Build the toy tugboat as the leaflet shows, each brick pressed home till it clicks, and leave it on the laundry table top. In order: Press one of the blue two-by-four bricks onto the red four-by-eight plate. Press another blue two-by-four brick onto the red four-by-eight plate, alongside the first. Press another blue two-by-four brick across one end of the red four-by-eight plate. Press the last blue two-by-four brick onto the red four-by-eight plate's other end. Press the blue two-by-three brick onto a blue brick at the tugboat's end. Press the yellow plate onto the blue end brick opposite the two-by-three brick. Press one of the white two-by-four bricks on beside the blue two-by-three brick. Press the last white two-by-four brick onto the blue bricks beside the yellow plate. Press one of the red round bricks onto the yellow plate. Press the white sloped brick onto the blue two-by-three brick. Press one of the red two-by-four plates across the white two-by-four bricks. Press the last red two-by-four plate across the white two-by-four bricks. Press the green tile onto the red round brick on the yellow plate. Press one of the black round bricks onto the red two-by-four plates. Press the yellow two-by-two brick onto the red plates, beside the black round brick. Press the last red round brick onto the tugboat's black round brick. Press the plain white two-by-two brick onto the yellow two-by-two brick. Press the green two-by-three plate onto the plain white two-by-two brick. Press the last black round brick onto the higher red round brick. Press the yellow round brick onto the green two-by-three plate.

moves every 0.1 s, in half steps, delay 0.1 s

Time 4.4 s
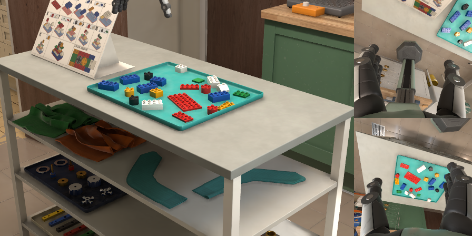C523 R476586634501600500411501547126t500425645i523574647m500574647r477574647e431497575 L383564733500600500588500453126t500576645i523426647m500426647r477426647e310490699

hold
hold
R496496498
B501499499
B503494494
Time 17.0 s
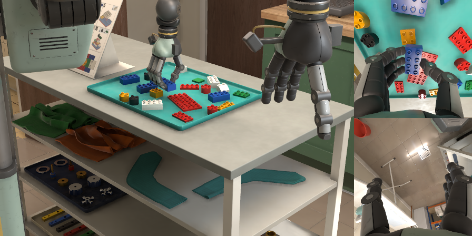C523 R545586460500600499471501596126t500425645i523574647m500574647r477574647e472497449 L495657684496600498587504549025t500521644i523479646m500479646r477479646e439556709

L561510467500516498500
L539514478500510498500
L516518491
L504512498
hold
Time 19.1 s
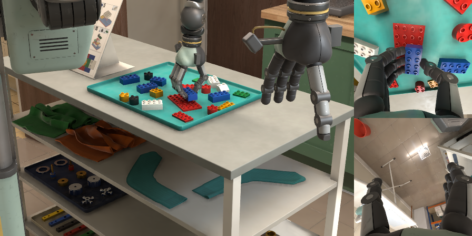C523 R545587460500600499471501596126t500425645i523574647m500574647r477574647e472498450 L508662678494600498592506539025t500521644i523479646m500479646r477479646e451558705

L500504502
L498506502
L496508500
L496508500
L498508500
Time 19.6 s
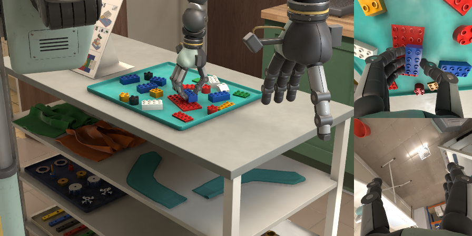C523 R545587460500600499471501596126t500425645i523574647m500574647r477574647e471498450 L508664679493600497592507539025t500521644i523479646m500479646r477479646e452559704

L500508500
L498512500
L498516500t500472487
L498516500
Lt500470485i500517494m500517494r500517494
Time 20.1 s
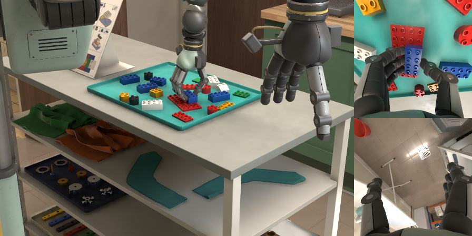C523 R545587459501600500471501596126t500425645i523574647m500574647r477574647e472498450 L508664679493600498592507539025t500521643i523478646m500478646r477478646e452559704

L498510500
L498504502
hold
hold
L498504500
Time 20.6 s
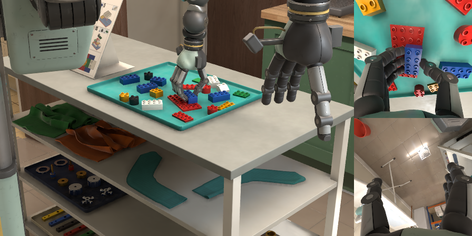C523 R545587459500600500471501596126t500425645i523574647m500574647r477574647e472498450 L508664679493600498592507539025t500521643i523478646m500478646r477478646e452559704

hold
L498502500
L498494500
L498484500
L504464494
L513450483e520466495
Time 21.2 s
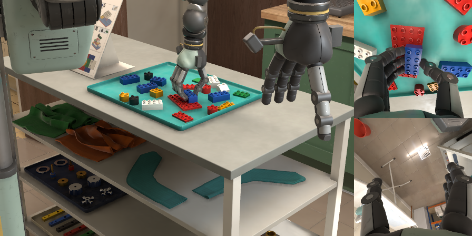C523 R545587460500600499471501596126t500425645i523574647m500574647r477574647e472498450 L508662679493600498592507539025t500521643i523478646m500478646r477478646e452558704

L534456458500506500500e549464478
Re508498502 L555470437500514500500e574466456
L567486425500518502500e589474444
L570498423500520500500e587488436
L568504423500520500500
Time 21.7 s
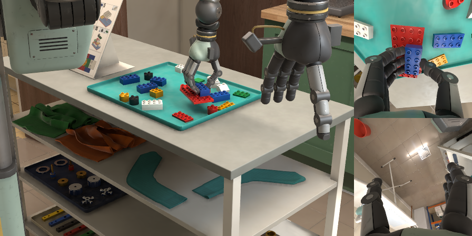C523 R545587460500600499471501596126t500425645i523574647m500574647r477574647e472498449 L521654664492600498595508529025t500521643i523478646m500478646r477478646e470550693

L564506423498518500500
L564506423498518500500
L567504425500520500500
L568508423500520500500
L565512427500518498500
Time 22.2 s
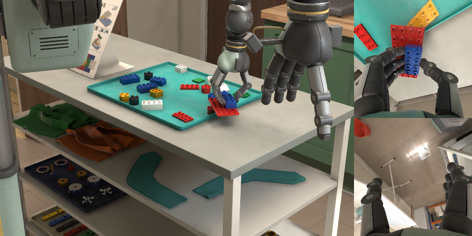C523 R545587460500600499471501596126t500425645i523574647m500574647r477574647e471498449 L540656643491600499599509511025t500521643i523478646m500478646r477478646e489553670

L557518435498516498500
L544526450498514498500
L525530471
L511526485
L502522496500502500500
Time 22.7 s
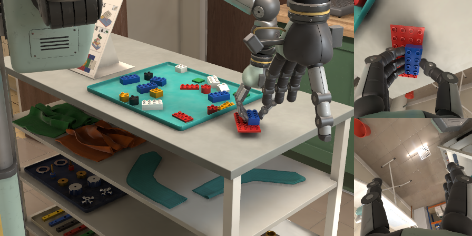C523 R545587459500600500471501596126t500425645i523574647m500574647r477574647e471497449 L553663629491600499600509499025t500521643i523478646m500478646r477478646e496559653

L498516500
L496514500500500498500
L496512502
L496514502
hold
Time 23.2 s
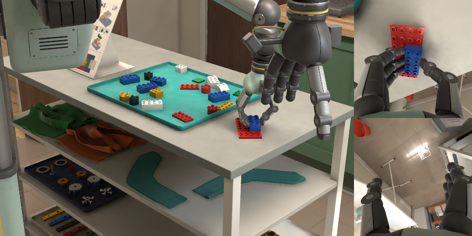C523 R545586459500600500471501596126t500425645i523574647m500574647r477574647e472497449 L553665629492600500600508499025t500521643i523478646m500478646r477478646e497561652

hold
Lt500485495i500509498m500509498r500509498
Lt500501500i500501500m500501500r500501500
Li500500501m500499500r500499500
Lt500501500i500500499
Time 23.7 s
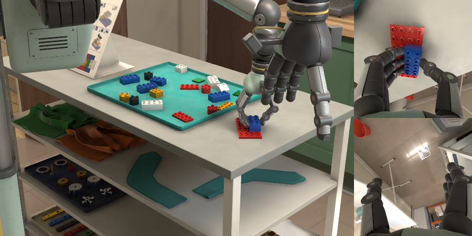C523 R545587459500600500471501596126t500425645i523574647m500574647r477574647e472498449 L553666629492600500600508499028t500522643i523477646m500477646r477477647e497561651

L498504502500500500500i500499500r500499500
Lt500501500m500499500r500499500
Lt500504500i500496500m500496500r500496500
Lt500505500i500496500m500495500r500495500
Lt500503500i500495500
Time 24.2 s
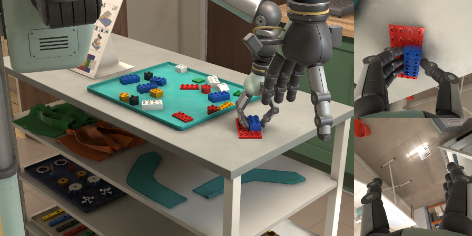C523 R545587459500600500471501596126t500425645i523574647m500574647r477574647e472497449 L554667629491600500600509499032t500525643i523475646m500474646r477475646e497562651

hold
L494498500m500497501r500497501
L494490500r500497501
L496476502500500496500i500500501
L496462502500500492500t500501500m500501500r500501500
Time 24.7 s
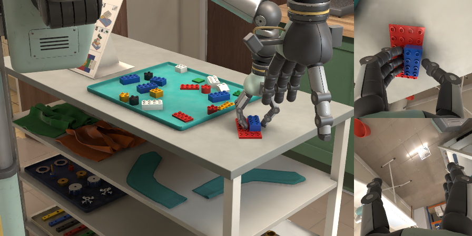C523 R545587459500600500471501596126t500425645i523574647m500574647r477574647e471497449 L553665629492600500600508498038t500527643i523471646m500471647r477470647e496560653

L494458502502500490500t500502501m500501500r500501500
L494466502502500490500t500503501
L494478502500500492500
Lt500502501
hold
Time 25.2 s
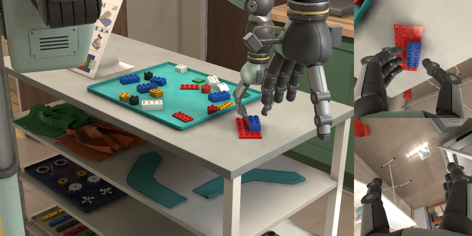C523 R545587459500600500471501596126t500425645i523574647m500574647r477574647e471497449 L553657629500600500600500499040t500529644i523471647m500471647r477471647e494555661

hold
hold
hold
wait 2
L496498502
hold
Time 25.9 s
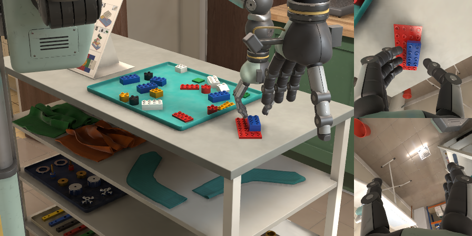C523 R545587459500600500471501596126t500425645i523574647m500574647r477574647e471497449 L553657629500600500600500499041t500530645i523471647m500471647r477471647e494555661

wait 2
Lt500482500i500483500m500509501r500483500
Li500481501m500509502r500481501
Lt500484500i500481500m500510501r500481500
Li500480498m500512499r500480498
Li500480497m500511498r500480497
